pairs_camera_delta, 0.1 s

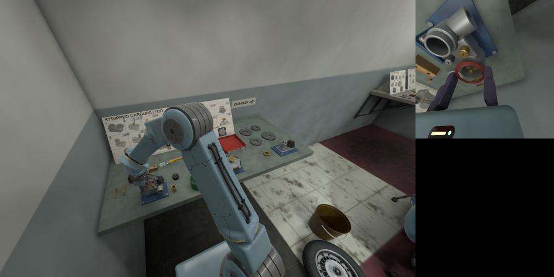R -301 232 646, -11 79 60, 10 61 -79, 51. Camera 1468, 0 -80 -60

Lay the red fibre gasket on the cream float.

position x=+0 y=+2 z=+1 rotation rx=+0.0 ry=-0.4 rz=+0.6 grip=-9
